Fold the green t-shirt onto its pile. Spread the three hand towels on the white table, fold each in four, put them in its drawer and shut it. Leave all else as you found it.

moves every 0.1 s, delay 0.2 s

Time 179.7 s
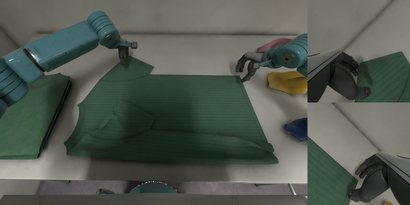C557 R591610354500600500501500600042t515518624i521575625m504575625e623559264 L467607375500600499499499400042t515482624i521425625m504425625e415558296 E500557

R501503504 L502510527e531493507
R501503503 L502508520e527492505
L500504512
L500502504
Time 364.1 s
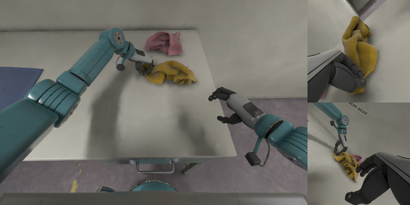C557 R553603309475586545464449578056t515511624i521582625m504582626e621578214 L489623368499600505406501465001t515459623i519443625m504444624e439573294 E500557

R500500502501499500500 L500495497500498500500t502472486
R501500503502498500500i500499500m500499500 L500486497500496498500i493517492m501509496
R501499504502498500500 L500477498500495498500t501471486i492515493
R501499504502498500500 L501471497500495498500
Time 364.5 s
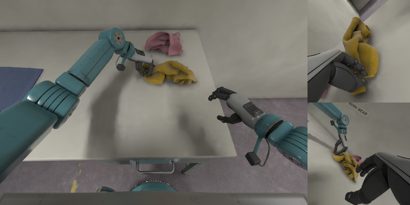C557 R553603310474585545463448577055t515512624i521582625m504582626e621578214 L489621367499600505407501463000t518460623i528448624m504445624e438574294 E500557

R501499505503497500500t500505500i500497500m500498500 L502468496501495497500t502471486
R501499506503497500500t500501500i500499500m500499500 L501467495501495497500i493516492m500510495
R501499506502498500500t500504500i500497500m500498500 L501466495500495498500
R501499506502498500500t500501500i500499500m500499500 L500465495500495498500t502471485
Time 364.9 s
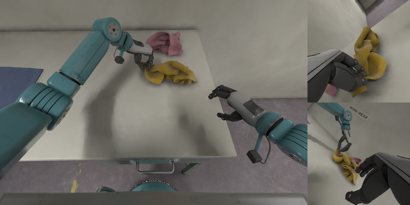C557 R553603312472584548461445574051t515514625i521580625m504580626e623576215 L490609366503600507410506456000t517459623i526447624m505445624e434575293 E500557

R501498505502497501500t500499500 L500465494501495497500i492515493
R501499505502497501500t500499500 L500466493501494496500i492514493
R500499505502497501500 L499466492502492495500m500509496
R500499504503497501500t500501500m500499500 L499466490503490494500t502473486
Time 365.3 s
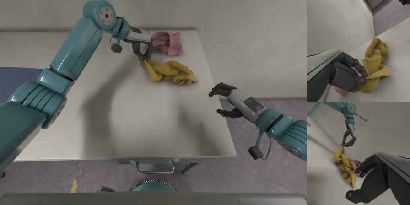C557 R553602314470582549458443571049t515515625i521579625m504579626e624574218 L490594363506599508414509449000t517458623i528449624m504446624e430574293 E500557

R500498503503497501500 L498466488504490493500
R500498503502497501500 L498465486504490493500i494515492
R501499504502497502500i500499500 L498465484504490493500
R501499504502497502500i500499500 L497466484504490493500i496517492
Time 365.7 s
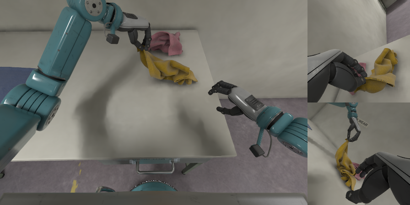C557 R553601316467580550456440566048t515515625i521579625m504579626e626572220 L489579359514598515423520439000t516457623i525448624m504446624e426575292 E500557

R500499504502497501500t500504500i500497500m500498500 L497467484504490493500
R500499504502497501500t500501500i500499500m500499500 L498468485504490494500i501518491
R501499504502497502500t500504500i500497500m500498500 L498469485505490495500
R501499503502497502500t500501500i500499500m500499500 L497469485506490495500m501511495
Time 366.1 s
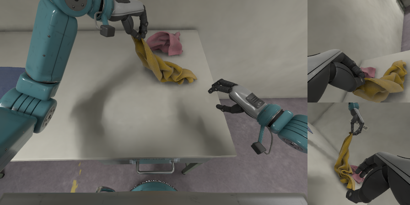C557 R553601317463577551454437563045t515517625i521577625m504577626e627570222 L489565353521595523436531430000t514457623i520447625m503445625e424576291 E500557

R500498503502497501500t499500500 L496469484506490496500
R499498504502497501500t500499500m500499500 L495469484506491496500
R499499504502497502500 L494470484506491497500
R499499504502497502500t500501500 L494471485506490497500
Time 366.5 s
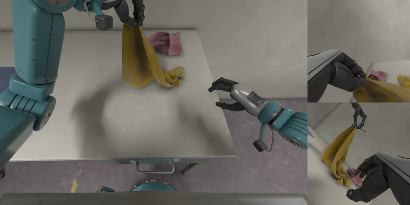C557 R553600319459575552453434559043t515518625i521576625m504576625e629568225 L487551347523591535450541424000t514457623i522448624m503445625e424575292 E500557

R499499503502497501500t500501500i500499500m500499500 L494473486506490496500t505473486
R499499503502497501500i500499500 L495477487506490496500
R499499502502497502500t500505500i500497500m500498500 L496481489506490497500
R500499502502497502500t500501500i500499500m500499500 L497486491506491497500
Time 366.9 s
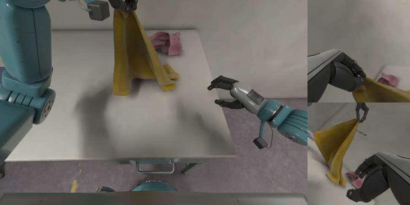C557 R552600320455572552452431554042t515518625i521575625m504575625e629566228 L485539341522586546463551422000t514457623i522448624m503445625e425571294 E500557

L498492495504495498500
hold
hold
hold
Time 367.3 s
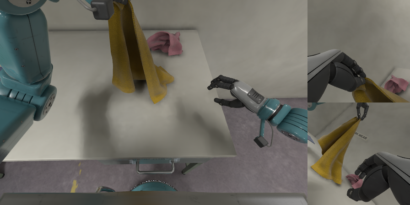C557 R552599321452570552452429551039t515520625i521574625m504574625e630565230 L483534338520582554473558423000t514457623i522448624m503445625e426569295 E500557

hold
R500498500 L500498500500499500500
R500492500e500493500 L500492499e503493498
R500484500e499485499 L501484498e503486494
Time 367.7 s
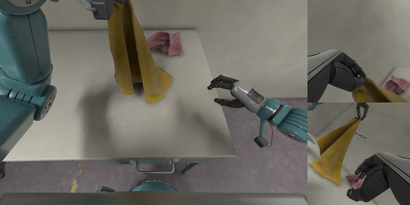C557 R552599321452570552452429551039t515520625i521574625m504574625e630565230 L483534338520582554473557423000t514457623i522448624m503445625e426569295 E500557

R500477499e499478499 L500477498501500500500e503480492
R500473499e501475499 L500473499e504477494
R500473500500500500500e501475500 L500473500e505476496
R500477500e500477500 L500476500e503477495
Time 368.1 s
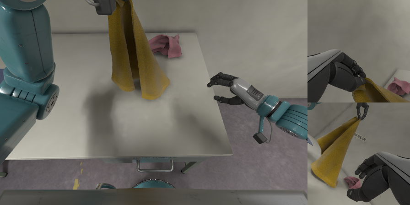C557 R552599323452570552452429551039t515520625i521574625m504574625e630565232 L484533340519581555473558423000t514457623i522448624m503445625e428569296 E500557

R500478500e500478500 L500478500e502479494
R500479500e499479500 L500479500e501480494
R500480500e499479500 L500480501e501480494
R500480500e499479500 L500480501e501480494
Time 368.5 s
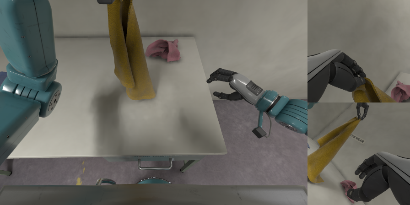C557 R552597327452570552452429551039t515520625i521574625m504574625e630564235 L484532343519581555473558423000t514457623i522448624m503445625e429568297 E500557

R500480500e499479500 L500480500e502481494
R500483500e499480500 L500483500e502483493
R500488500e498484500 L500488501e501487492
L500495502499500500500e501495495
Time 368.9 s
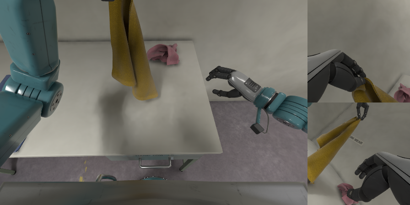C557 R552598330452570552452429551039t515520625i521574625m504574625e630565238 L484532347519581555473558423000t514457623i522448624m503445625e430570298 E500557

hold
hold
L500499500
R500499500
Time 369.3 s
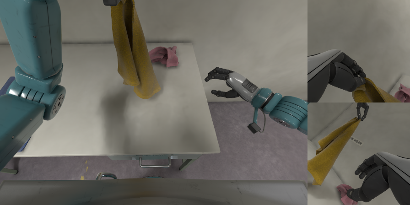C557 R552600331452570552452429551039t515520625i521574625m504574625e629565239 L484535348519582554473557422000t514457623i522448624m503445625e430571297 E500557

hold
hold
hold
hold
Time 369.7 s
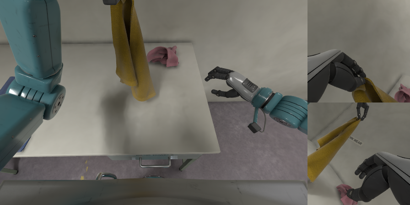C557 R552600331452570552452429551039t515520625i521574625m504574625e629565240 L484535348519582554473557423000t514457623i522448624m503445625e430571297 E500557

hold
hold
hold
hold
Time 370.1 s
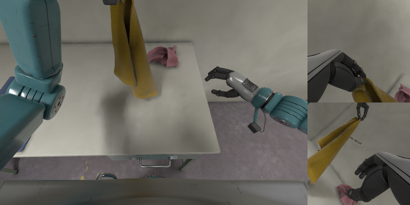C557 R552600331452570552452429551039t515520625i521574625m504574625e629565240 L484535348519582554473557423000t514457623i522448624m503445625e430571297 E500557

hold
hold
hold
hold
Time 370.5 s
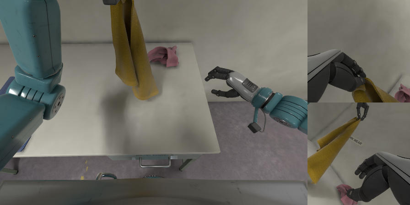C557 R552600331452570552452429551039t515520625i521574625m504574625e629565240 L484535348519582554473557423000t514457623i522448624m503445625e430571297 E500557

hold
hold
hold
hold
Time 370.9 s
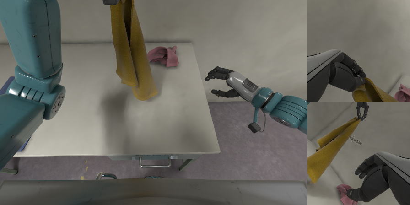C557 R552600331452570552452429551039t515520625i521574625m504574625e629565240 L484535348519582554473557423000t514457623i522448624m503445625e430571297 E500557

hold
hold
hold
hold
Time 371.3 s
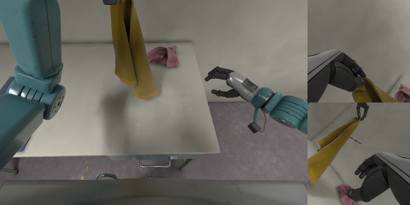C557 R552600331452570552452429551039t515520625i521574625m504574625e629565240 L484535348519582554473557423000t514457623i522448624m503445625e430571297 E500557

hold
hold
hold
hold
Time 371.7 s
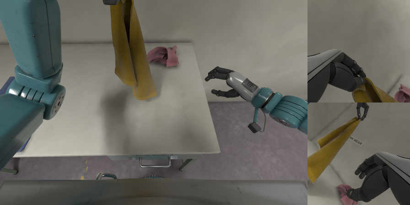C557 R552600331452570552452429551039t515520625i521574625m504574625e629565240 L484535348519582554473557423000t514457623i522448624m503445625e430571297 E500557

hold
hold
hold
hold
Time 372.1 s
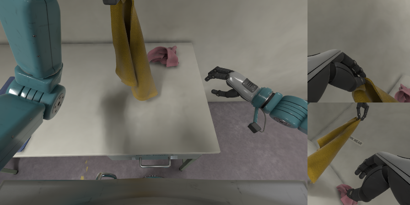C557 R552600331452570552452429551039t515520625i521574625m504574625e629565240 L484535348519582554473557423000t514457623i522448624m503445625e430571297 E500557

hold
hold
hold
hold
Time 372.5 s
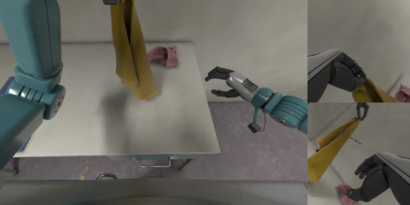C557 R552600331452570552452429551039t515520625i521574625m504574625e629565240 L484535348519582554473557423000t514457623i522448624m503445625e430571297 E500557

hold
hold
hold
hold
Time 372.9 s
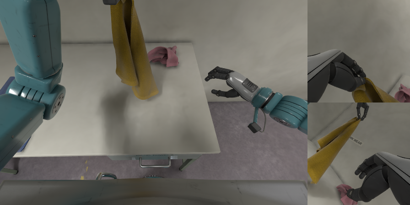C557 R552600331452570552452429551039t515520625i521574625m504574625e629565240 L484535348519582554473557423000t514457623i522448624m503445625e430571297 E500557

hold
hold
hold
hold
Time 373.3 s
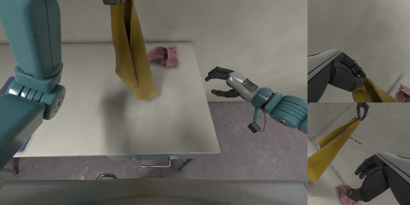C557 R552600331452570552452429551039t515520625i521574625m504574625e629565240 L484535348519582554473557423000t514457623i522448624m503445625e430571297 E500557

L500499499499495499500e498494503
L501499499497490499500e497485507
L501499499496488499500e497482508
L501499499496488499500e498481508
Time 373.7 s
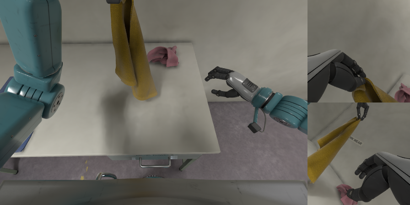C557 R552600331452570552452429551039t515520625i521574625m504574625e629565240 L484535348518582554477557421000t514457623i522448624m503445625e430570298 E500557

L501499499497488498500e499481508
L501499499496489498500e500480508
L500499499496489499500e501479507
L501498499496488499500e500476507
